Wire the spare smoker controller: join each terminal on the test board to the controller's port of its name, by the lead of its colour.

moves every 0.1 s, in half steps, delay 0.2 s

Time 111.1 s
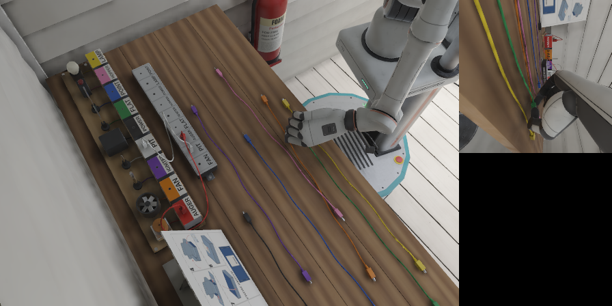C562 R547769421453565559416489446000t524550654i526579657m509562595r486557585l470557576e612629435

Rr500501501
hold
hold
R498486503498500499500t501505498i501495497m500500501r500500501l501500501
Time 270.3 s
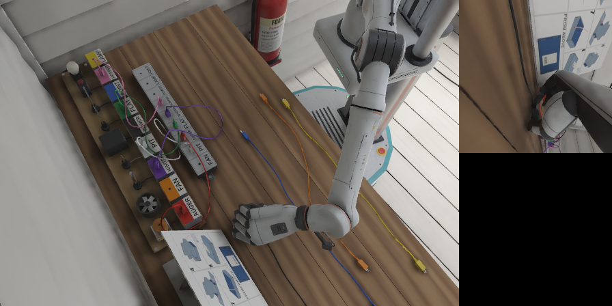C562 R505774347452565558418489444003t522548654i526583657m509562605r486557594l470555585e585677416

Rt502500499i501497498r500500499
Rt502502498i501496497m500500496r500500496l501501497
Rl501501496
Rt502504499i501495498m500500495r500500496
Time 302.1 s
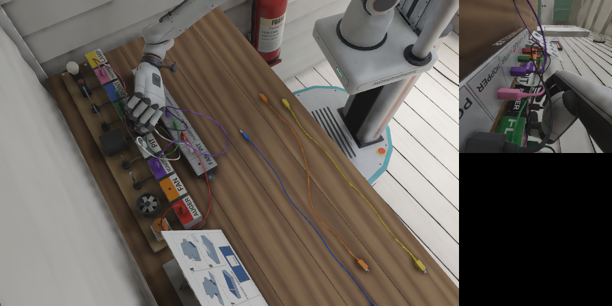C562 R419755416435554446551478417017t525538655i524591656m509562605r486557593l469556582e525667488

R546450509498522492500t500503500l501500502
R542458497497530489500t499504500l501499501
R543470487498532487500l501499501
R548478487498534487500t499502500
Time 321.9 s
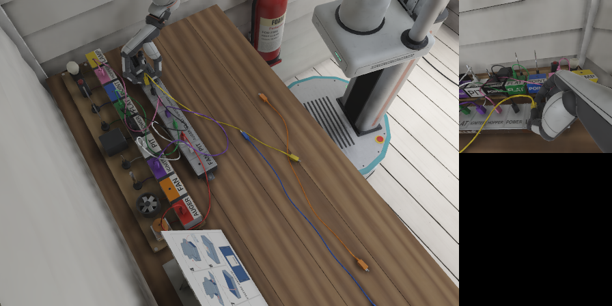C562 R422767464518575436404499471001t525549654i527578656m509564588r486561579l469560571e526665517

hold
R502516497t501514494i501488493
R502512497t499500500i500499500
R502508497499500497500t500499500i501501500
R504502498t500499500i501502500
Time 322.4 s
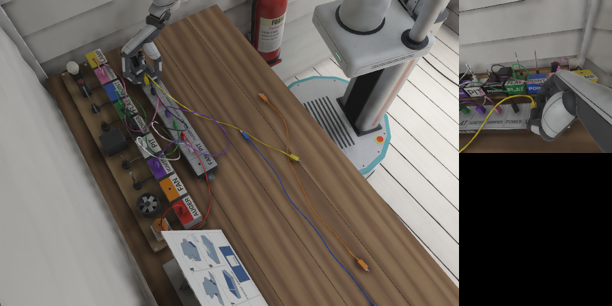C562 R422767464518575437404499471002t525548654i526578655m509564588r486561579l469560571e526665517

R505498496t500499500i500503500
R503496499t500498500i500503500
R500490507t500495501i499508501m500498506r500498506l501497503
R498482518i498507501m500497510r500498505l501497509
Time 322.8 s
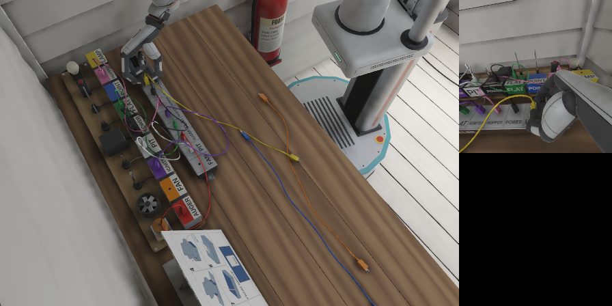C562 R422767464519575437404500471006t525545654i527581656m509564588r486561579l469560571e527664517

R503456525500496500500t499498500m500499512r500497509l501498506
R514432523500494500500t500502500i499502500m499500509r500499506l501499508
R532422501502492501500t500503500m499501506r500500505l501499506
R552426476502488501500t500502500r500500503l501499504
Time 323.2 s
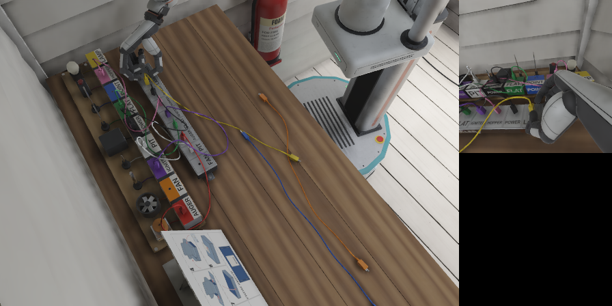C562 R423758468520575437405500469012t525542654i525588657m509562601r486558588l469556580e529659519

R569444456502484501500m500500503r500500503l501500502
R582466450502484501500
R589482447502484501500r500499502l500500501
R590490445502482501500r500499502
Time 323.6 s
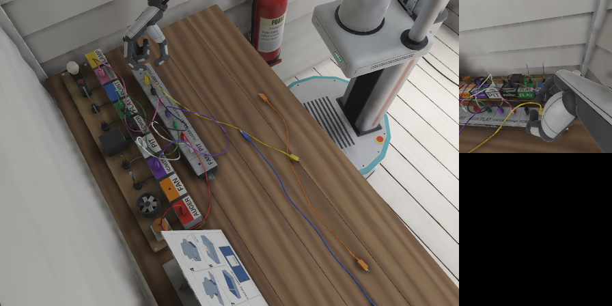C562 R437746460524576440408499461010t525544655i525589657m509562605r486558592l470555584e537645516

R590496445502482501500
R590498445502484501500
R590498445502484501500
R590498445502484501500
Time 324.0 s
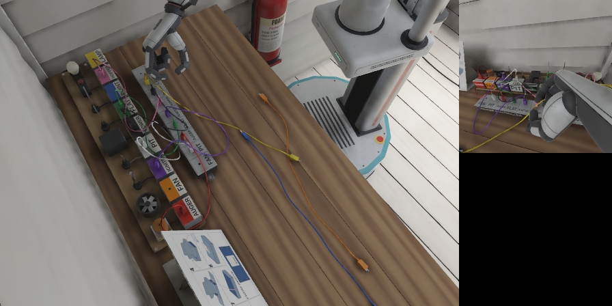C562 R454745450529578444413498452010t525544654i525589657m509561605r486557594l469555585e546636511

R590498445500484500500
R591498448500484500500
R588500448502484501500
R589498447502484501500
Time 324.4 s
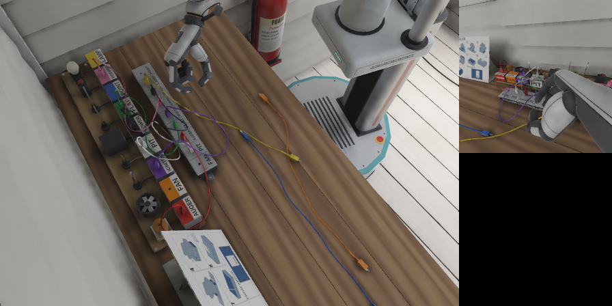C562 R474745438534579449419497442010t525544654i525589657m509561605r486557594l469555585e554630506

R589498447503484499500
R588498448502484501500
R588498448502484501500
R589498447500484500500
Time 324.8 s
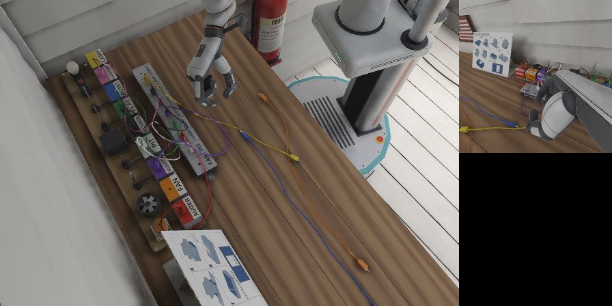C562 R493745426538580455426498433010t525544654i525589657m509561605r486557594l469555585e562625501

R586500447500486500500
R588504448502486501500
R587512450502484501500
R586522452502484501500
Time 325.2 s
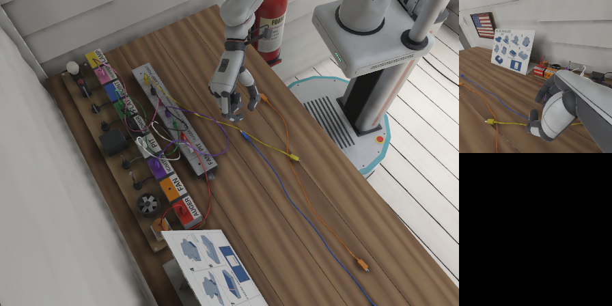C562 R515746413543582461435498424010t525544654i525589657m509561605r486557594l469555585e569622496

R577538455499486502500
R566548461499488502500
R551552470500490500500
R541554478500490500500
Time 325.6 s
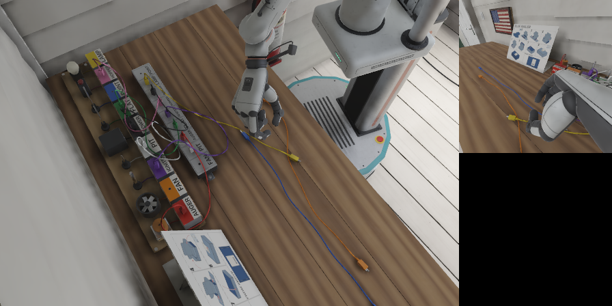C562 R532754402545583467444498417010t525544654i525589657m509561605r486557594l469555585e570623489

R527544486
R519532493499498502500
R511520497
R506510499
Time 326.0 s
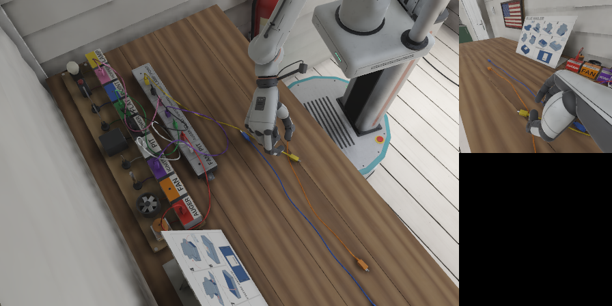C562 R539764398547583470448498414010t525544654i525589657m509561605r486557594l469555585e566628483

R502502501
hold
hold
hold
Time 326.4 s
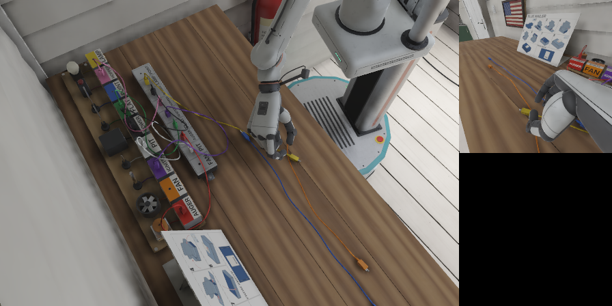C562 R539766398547583470448498415010t525544654i525589657m509561605r486557594l469555585e566629482

hold
R502498504
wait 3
R512506496
R523514489
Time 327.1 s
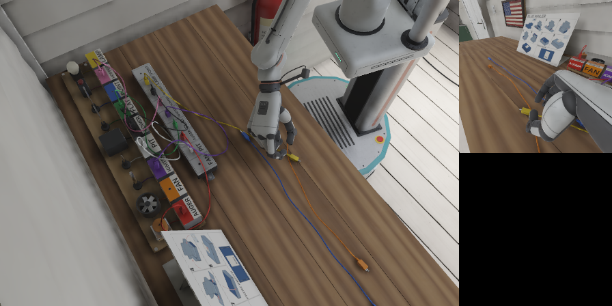C562 R540766398547583470448498415010t525544654i525589657m509561605r486557594l469555585e566629482

R538526481
R542532477
R532536482
R513532494
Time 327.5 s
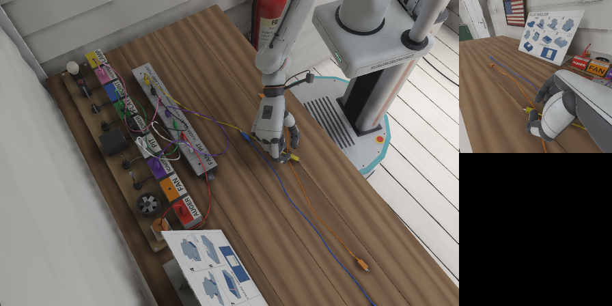C562 R546770394547583470448498414010t525544654i525589657m509561605r486557594l469555585e566631477

R497520505
R487510510
R487506510
R492504509t498500501
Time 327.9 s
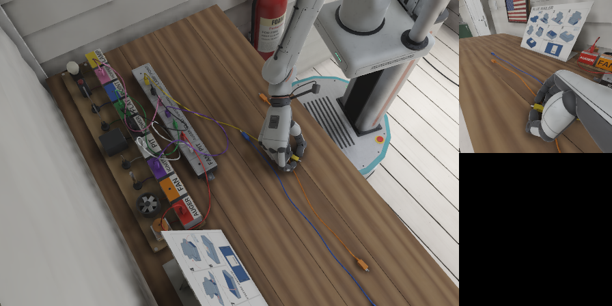C562 R548776393547583470448498414009t526544654i525589656m509561605r486557594l469555585e564634474

Rt497500501i499500501
hold
Rt496499501
R500506504
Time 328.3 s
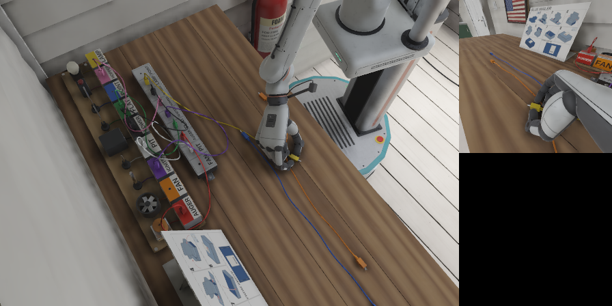C562 R546776393546583469448497414008t526545654i525588656m509562605r486557594l469555585e563634475

Rt497502500i500498500
Rt498504500i500495500
R500506504501500498500
Rt498504500i500495500
Ri500495500
Rt498503500
Ri500495500
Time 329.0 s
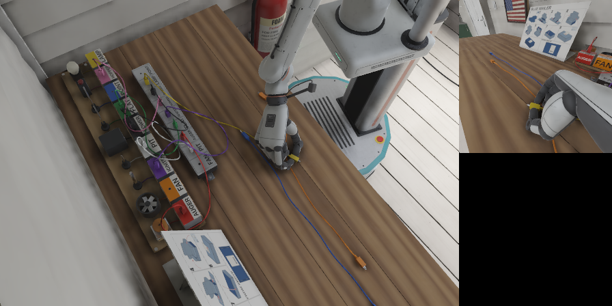C562 R546776393547583470448498414002t526549654i525583656m509561605r486557594l469555585e563634475

Rt498500499i500498499m500500499r500500499l501500499
Rt499503499i501496499m500500496r500500496l501501496
Ri501496498m500500495
Rm500500495r500500496l501501496
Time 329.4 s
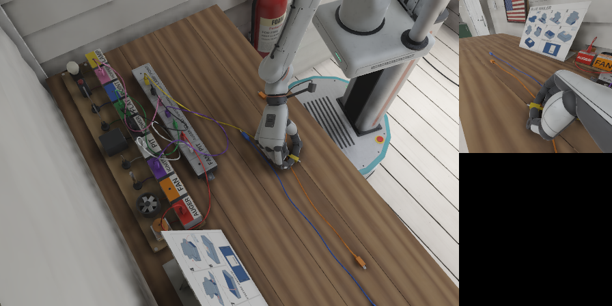C562 R546776393547583470448498414001t526549654i526581656m509562603r486557591l470556582e563635475

R502498504m500500495r500500496l501501496
R502490504
R502476504m500500496r500501496l500501497
R501466503t499502499i500498499m500500496r500501497l500501497
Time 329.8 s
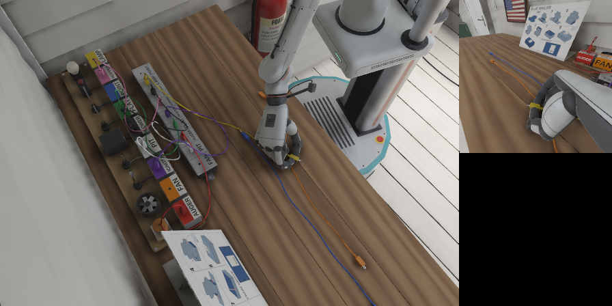C562 R546776394547583470448498414000t525550654i526581656m509562597r486557587l470557578e564634475

R501470503m500501498r499502498l500501499
R501482503m500501500r499501500
Rm500500502l500499501
R501496503m500500502r500500501
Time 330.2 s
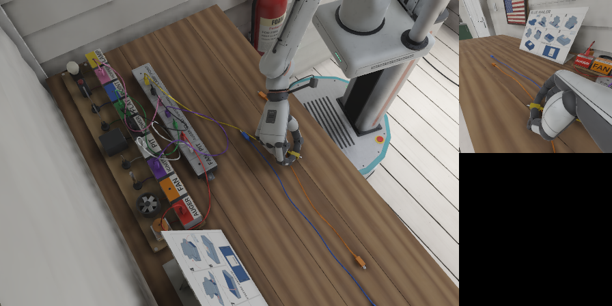C562 R546770394547583470448498414001t524550654i526581656m509562594r486559584l469558576e567631478

hold
hold
R499484502i501497499m500500501r500500501l501500501
R494466501501500503500t501506498i501493497
R481442500502500508500t502511496i502489495m500501498r500501499l501501499
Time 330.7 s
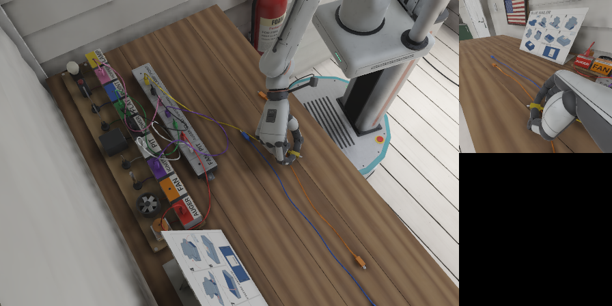C562 R546769394547583470448498415001t524550654i526581656m509562596r486559585l469557577e567630478

R469420500504498512500t502513495i502487494m500501496r500501496l501501497
R459408498507498516500t502515493i503485492m500500496
R453410497507498519500t502517492i503483490m500501496r499501496l500501497
R442416495509496520500t502520490i504481488m500501497
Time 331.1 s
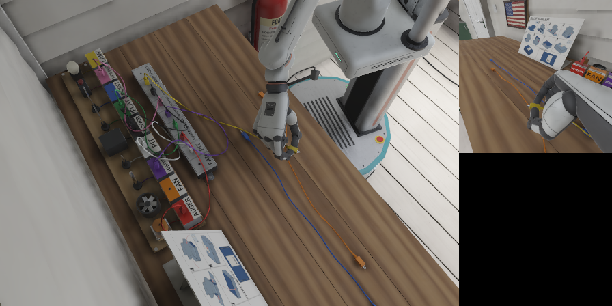C562 R539754394540588472449496414000t525551654i526580657m509563593r486559583l470558575e575622486

R428426495508496521500t503522488i505478486r499502498l500501498
R416446495506496520500t503522489i505479487m500500498r500502498
R407462495507498519500t502518492i504483490m500501497r500502497l500501498
R404476493507498519500t502513494i503486492m500501497l500501498
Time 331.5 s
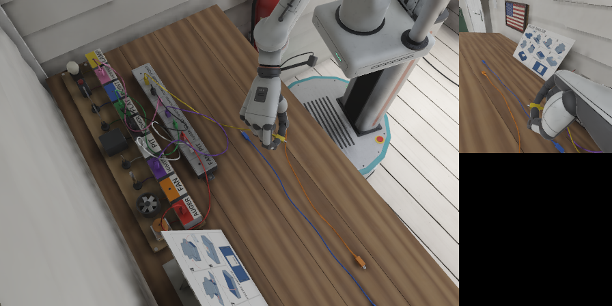C562 R525740393528593478451494413000t525551654i526580656m509564590r485561580l469559573e579619491

R401486493506498520500t501514493i501485491m500501499
R401494493508498521500t502516491i497483489m500500501l501500500
R401496493508498521500t503519490i502480488r500500501l501499501
R403496494506498520500t504522488i505478486
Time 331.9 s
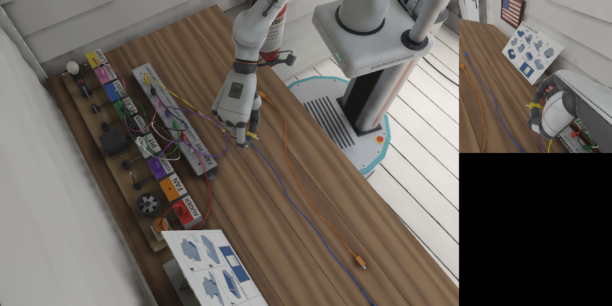C562 R500735391513598485454493411001t524551654i526580656m509565587r486562578l468560571e572623487

R401498493505498522500t504525487i505476485
R401498493505498522500t504524487
R402498496505498522500
R402496503505498522500i505476484
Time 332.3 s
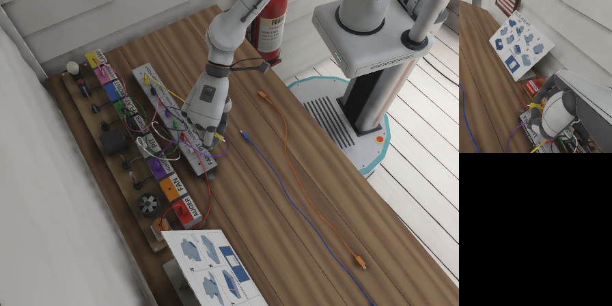C562 R480735390501600490457492410000t524551654i526580657m509565588r486562579l469559572e563631483

R404498514505498522500
R408498528505498522500
R409498541505498522500
R415496554507498523500
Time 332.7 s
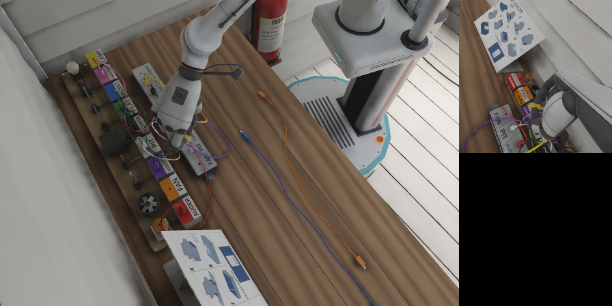C562 R457735392487599496460491409000t524551654i526580657m509565588r486562579l469559572e554638481

R425498564506498520500
R432498573506498520500
R437498579508498521500
R438498582508498521500
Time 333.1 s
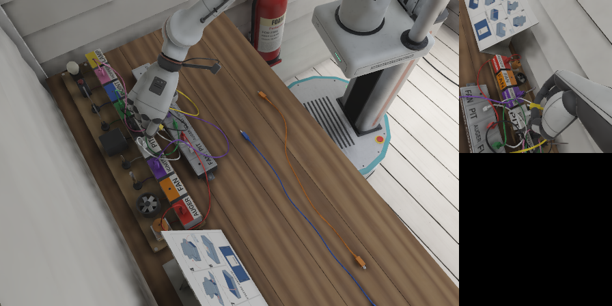C562 R438735404472596501463490408000t524551654i526580657m509565588r486562579l469559572e549641484

R439498584506498520500t504523488i505478486
R439498584506498520500t504519491i504481489m500500499r499501499l500501499
R439498580508498521500t503514493i503485491r499501498
R439498580509498520500t502510495i502489493
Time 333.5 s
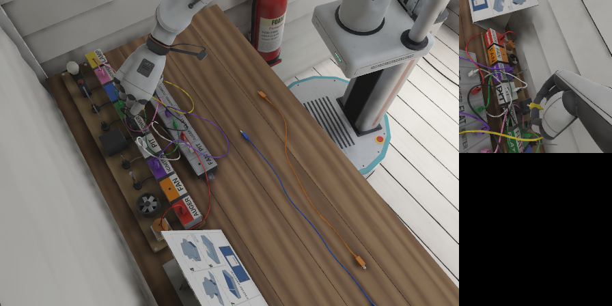C562 R421734425456590505467489406000t524551654i526580657m509565588r486562579l468560572e546641491

R441498581507498519500t503513494i503486492r500499500
R441498581506498520500t502512495i502488493m500500501l501499501
R441500581508498521500t503515493i503485491
R438498582508498521500t502512495i503488493
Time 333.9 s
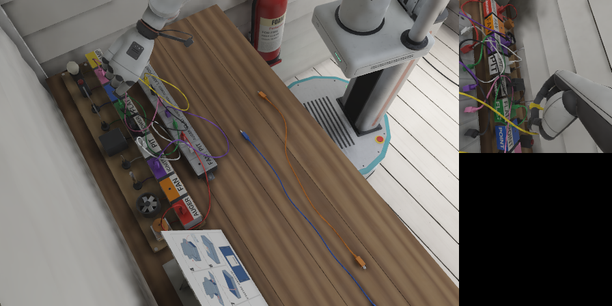C562 R409734441445583509470490405001t525551654i526580656m509565587r485562578l468560571e542643497

R438498582506498520500t501513494r500501500
R438500582508498521500t501515493i503486492
R439500580509498520500t502517492i502483491
R439504580509498520500t502520491i502481489
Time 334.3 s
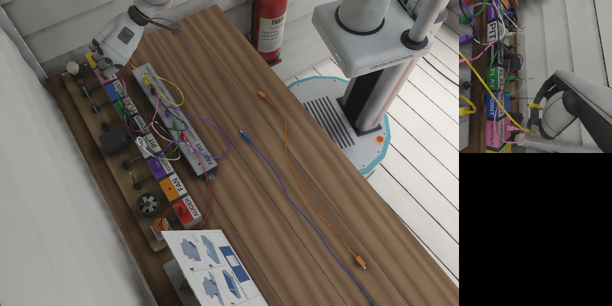C562 R394734459433573512473491404000t525551654i527580656m509565588r486561579l468560572e536648503

R441512577506496520500t503522489i504479487
R448526569505498519500t504525487i505476485
R456538560506498518500t504525486i502475484m500499501
R470548541506498513500t505526486
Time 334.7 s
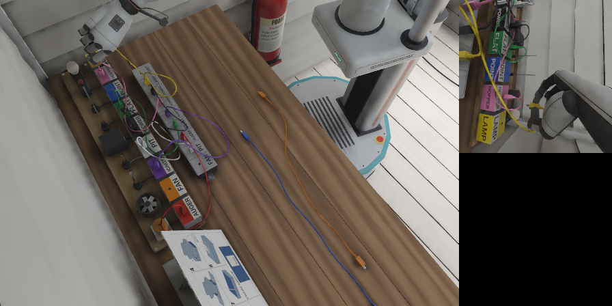C562 R379737478422561515476493403000t523552654i527581657m509565588r486562579l468560572e530658509

R482552526504500509500i506474483
R490546513501500506500
R497536505
R501522503501500503500t505523488i505477486m500501499
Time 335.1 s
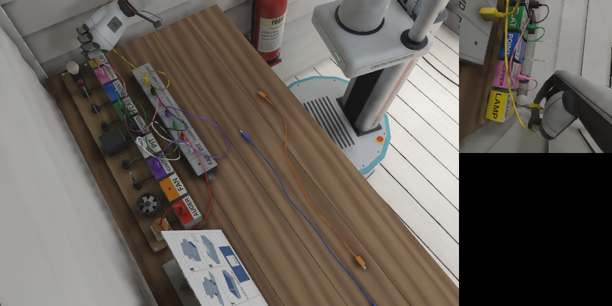C562 R374746485418555516477495403000t523552654i526581657m509564589r486562579l468560572e525667512

R502510501t504519491i504481489m500501498r500501499l500501499
R503506499i504480489r500500499l501500500
Rt505522489i505478487m500499500
Rt505524487i505476485r500499500
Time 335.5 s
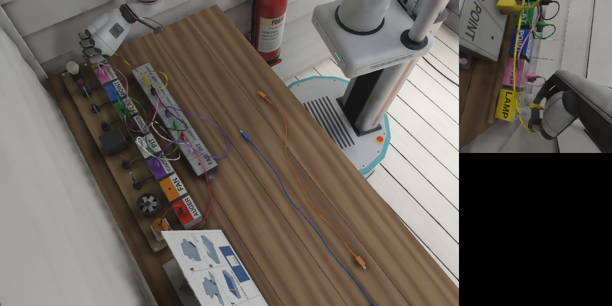C562 R373751485418554516477494403000t523551655i526581658m509565587r486562578l468560571e524670512

Rt505527485i506474482m500500501
Rr500500501
hold
R504498498
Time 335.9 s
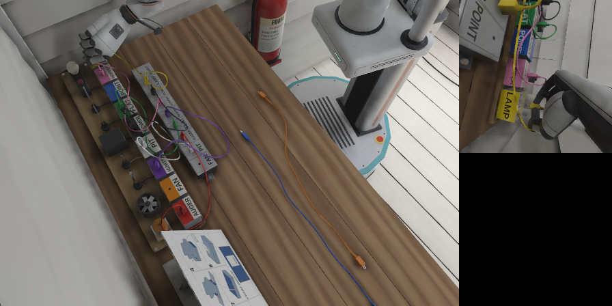C562 R373751485418554516477494403000t523552655i526581658m509564588r486561579l469560571e524670512

hold
hold
hold
R503504499497500501500
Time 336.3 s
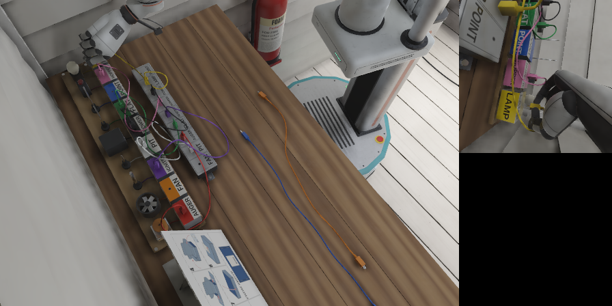C562 R373751485418554516477494403000t522552655i526581658m509564588r486561579l469560572e524670512

R504510500494500501500
R503516502493500503500
R503518499493498503500
R503520499493498503500
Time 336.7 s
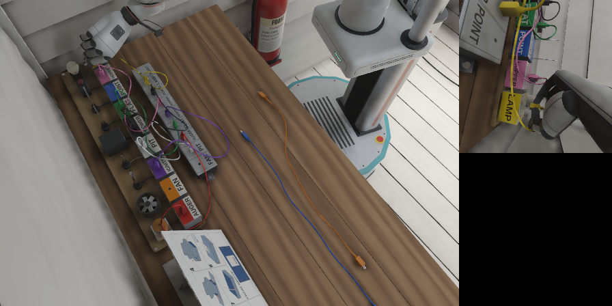C562 R373753485417554514477491403000t522552655i526581658m509564588r486561579l469560572e524671512

R503518499
R504514500
R504514500
hold
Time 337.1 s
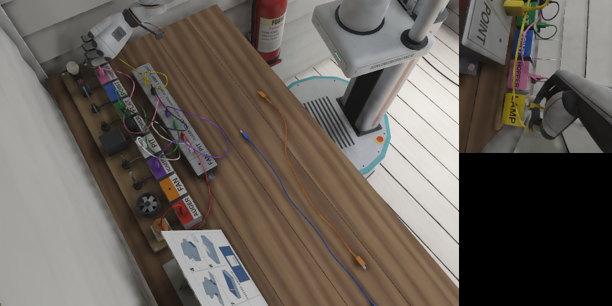C562 R373755485417554512477486404000t522552654i526581658m509564588r486561579l469560572e523673513

hold
R504512498
hold
hold
